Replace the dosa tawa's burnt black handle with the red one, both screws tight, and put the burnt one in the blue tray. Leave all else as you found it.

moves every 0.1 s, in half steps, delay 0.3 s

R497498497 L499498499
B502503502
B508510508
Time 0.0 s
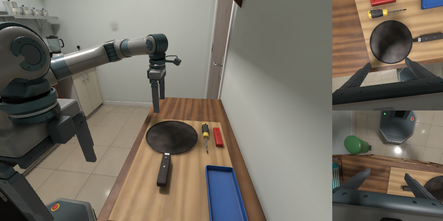C529 R451574305500600500515500599128e423520226 L492583416500600500485500401128e429529471

B516519515
B524529521
B531537527
R502500507 L500502506 B535543533
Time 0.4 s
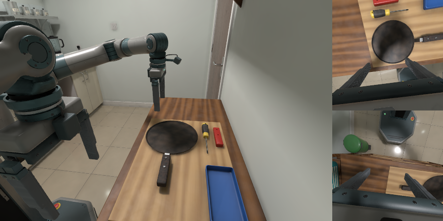C529 R453574308500600500514499599128e426520228 L493583420500600500487500401128e429529474

B538547536
B540550537
B540550538
B538548537
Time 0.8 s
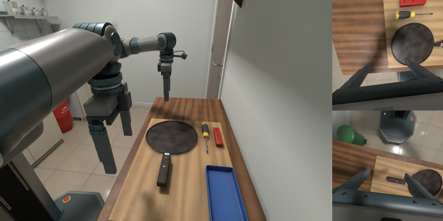C529 R473574335500600500505500600128e449521250 L502584450500600500495500400128e433529495

B535543533
B530537529
B524530523
B517521516
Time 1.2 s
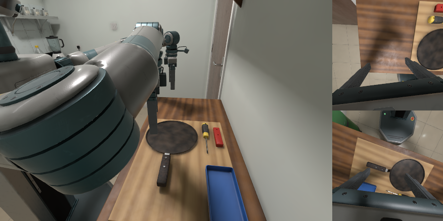C529 R492574371500600500494500600128e478520283 L509584488500600500507500400128e434529525

B510511509
hold
hold
hold
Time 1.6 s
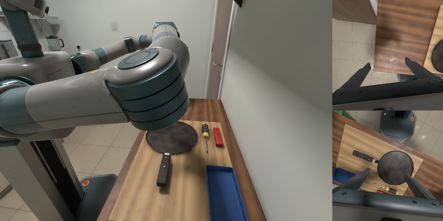C529 R501574391500600499488500599128e495520306 L510584509500600499513500401128e434529544

hold
hold
hold
hold
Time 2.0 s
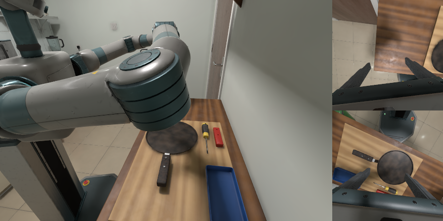C529 R501574390500600500487500599128e496520307 L510583509500600500513500401128e434529545

hold
hold
hold
hold
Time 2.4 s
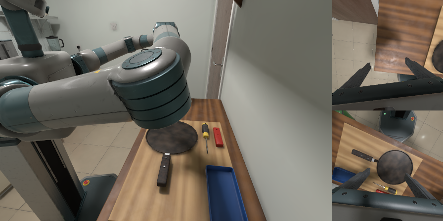C529 R501574391500600500487500599128e496520308 L510584509500600500513500401128e434529545

R510504501500516500460 L498484466490504499460
R524510503500530500460 L498468431480506501460
R533514506500542500460 L500452400470510500460
R536516505500544500460 L500444384465512500470
R536516508501544499468 L500438375460512499500e529492480
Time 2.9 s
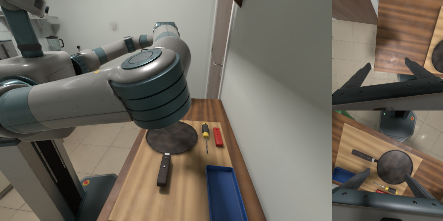C529 R501574391500600500490500599120e496521308 L510583508500600498512498401110e434529545

R536516508501544499500 L498436371459512500500e530492479
R536514508501544499500 L498436371459512500500e532494477
R534514507500544500500 L498436371459512500500
R534514507500544497500 L500436373459512500500
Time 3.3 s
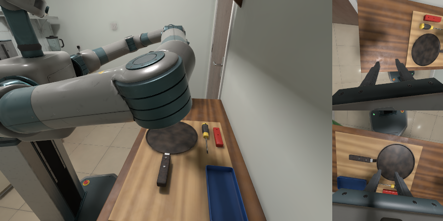C529 R508577393499600500516500599048e497522310 L510574489499598479506479402057e438528543

R534516507500544497500 L500436375459512500500
R536516508501544499500 L497438381462512500500
R536516508500544500500 L496442391465512500500
R536514508500544500500 L497450408470510500500e530508476
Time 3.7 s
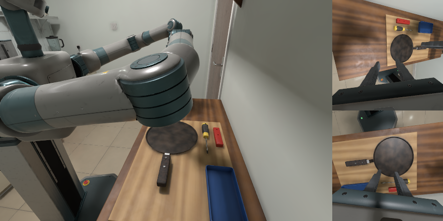C529 R514580394499600500542500591048e498522312 L510563467496590456499456410057e443527539

R534514507501544499500 L498460422474508498500e525504479
R534514507501544499500 L499468442482504499500e522508482
R534514507500544497500 L497476456486504501500e519510485
R536514508499544499500 L497484473492502500500e511506491
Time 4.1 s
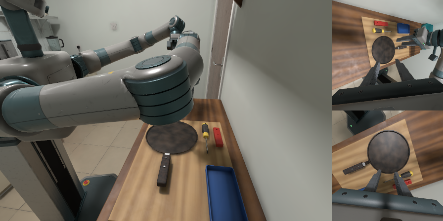C529 R521583396499600500565501576048e499524315 L510553447492578438493438422057e449529534

R536516508500544500500 L499490483493502499500
R534516507501544499500 L498494490
R534514507501544499500
R534514507500544497500e504502525 L497496497500500500500
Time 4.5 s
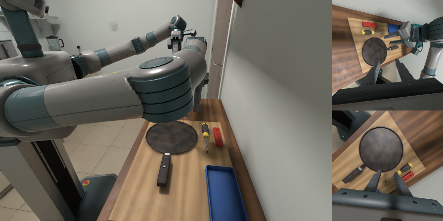C529 R528586398500600500584500555048e499525318 L510549439490572431491431429057e452529532

R536514508500544497500 L497498497
R536514508501542499500
R534514510501542499500
R534516507500544500500
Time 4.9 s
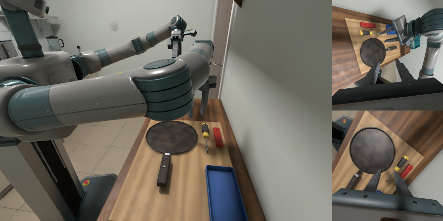C529 R534589399500600500595501530048e500526322 L510548438490571430490429430057e452530532

R533518506499544499500
R530524506500540497500
R524530506501534499500
R517540502501522499500
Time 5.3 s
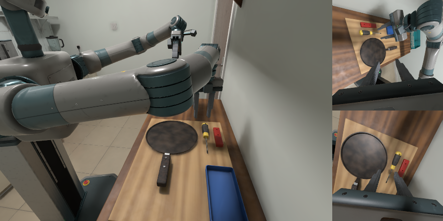C529 R541592401500600500600500503048e501527326 L510548438490571430490429430057e452530532

R508548500
R501544499
R499532499
R499516499
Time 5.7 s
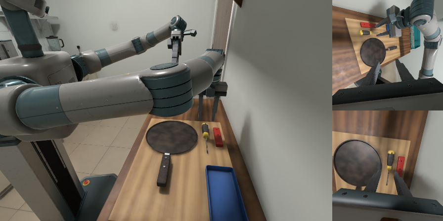C529 R546598403500600500598500482048e501530330 L510548438490571430490429430057e452530532

hold
hold
hold
hold
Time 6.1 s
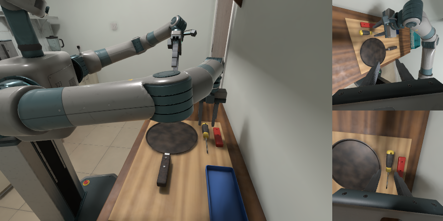C529 R546604403500600500598500481048e502534330 L510548438490571430490429430057e452530532

hold
hold
hold
R497498497
R496496496 L496496496
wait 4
R503526497500496500500
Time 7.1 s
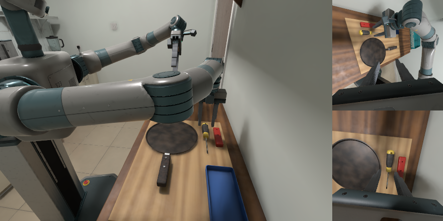C529 R546604402500600500598500481048e502534329 L510548438490571430490429430057e452529532

R506552497500492500500
R507572495500492500500
R506572497
R501562496
R497548497
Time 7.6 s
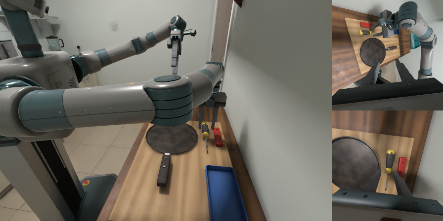C529 R547610402500600500599500483048e502536330 L510548438490571430490429430057e452529532

R497526497
hold
hold
R499498499
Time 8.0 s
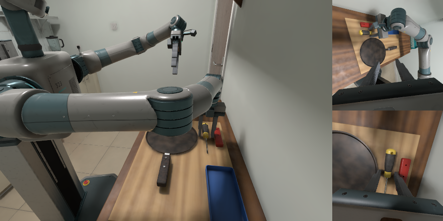C529 R548621402500600500599500485048e503543330 L510548438490571430490429430057e452529532

hold
R499498499500498500460
R499498499500498500460
R499498499500500500463
hold
R499494499
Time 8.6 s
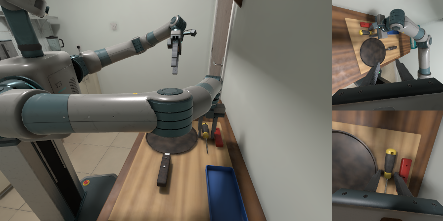C529 R548622402500600500599500485037e503544330 L510548438490571430490429430057e452529532

R499470499
R497440497
R493408493
R487394488503500500500
R472400480514500499500
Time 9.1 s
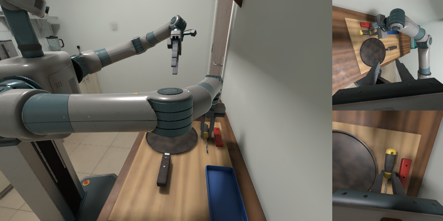C529 R548620402500600500599500485027e503543330 L510548438490571430490429430057e452529532

R459418471527500497500e484468399 L498498493
R444436457537498496500 L499500469
R434446451539498495500 L501504439503500500500
R430450447542498495500 L502506412
